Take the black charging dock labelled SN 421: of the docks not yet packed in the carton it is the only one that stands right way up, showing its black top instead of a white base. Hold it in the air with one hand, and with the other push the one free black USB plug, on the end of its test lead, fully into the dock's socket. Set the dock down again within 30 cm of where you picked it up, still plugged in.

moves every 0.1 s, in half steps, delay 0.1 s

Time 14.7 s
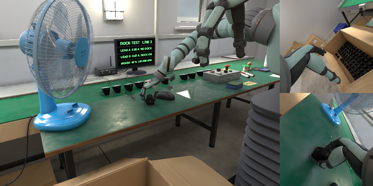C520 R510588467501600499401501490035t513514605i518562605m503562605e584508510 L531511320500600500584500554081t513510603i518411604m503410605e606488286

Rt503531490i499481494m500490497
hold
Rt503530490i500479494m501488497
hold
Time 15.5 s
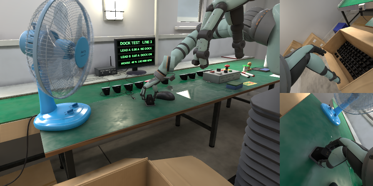C520 R511587467501600499401501490031t513517604i519560605m504561605e584507510 L531512322501600502584498554081t513509604i518412605m503412605e606488286

R500474500e497474500 L500524537524486498500t500488500i500511500m500512500
R502468497e499468502 L498530546530484497500t500485501i500508501m500504500
R504466495e502472501 L499532552531484496500t500499500i500501500m500501500
R504462491500496503500e506474502 L501532553532484494500t500493500i500504500m500503500
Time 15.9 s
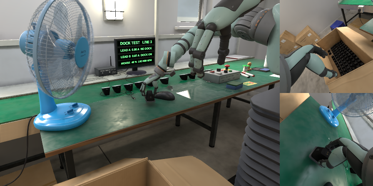C520 R510581467501600499401501490031t512517604i519560605m504561605e584502510 L530517331502598522578485561057t513494605i518425606m504423605e604490288

R506460482499492504500e504474501 L499534552534484495500t500503499i500500499m500503500
R508464469499488504500t504530489e508488503 L499534552532484497500m500502500
R511470458498484506500e512514504 L500534550532484497500
R513476452497482508500e510520503 L501534553534484495500
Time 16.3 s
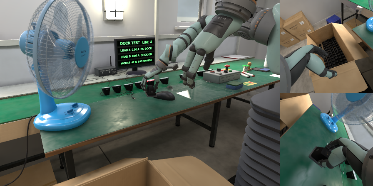C520 R511573462498600499402498482031t513517604i519560605m504561605e586498511 L530525344502589545569466564057t513495604i518426605m504425605e601495292

R513480452497482508500 L501534553534484495500
R513484452497482508500 L499536552531484496500
R514484451498482506500 L499534552531484496500
R514484451498482506500 L501534553534482495500
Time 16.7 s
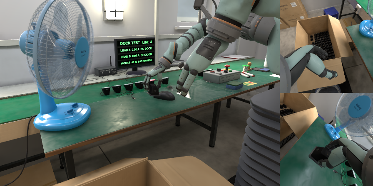C520 R514568451492600497405492469031t513517604i519560605m504561605e587501511 L529532357498575566559448562059t513496604i518425605m504425605e599504295

R513482450497482508500 L502534554534482495500
R513482452497482508500 L501536553532484497500
R513484452497480508500 L501536553532484497500
R514484451495480506500 L501536553531484496500
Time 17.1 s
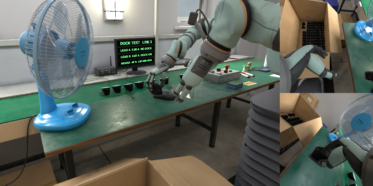C520 R516564440488599494411486456031t513517604i519560605m504561605e584501510 L528539369491556582549431553059t513496604i518425605m504425605e599514298

R513484452495482506500 L499536554531484496500
R511484451495482506500 L501536556532484497500
R511482451495482506500 L502534554534484495500
R512484457495482506500 L502534554534482495500e514562535
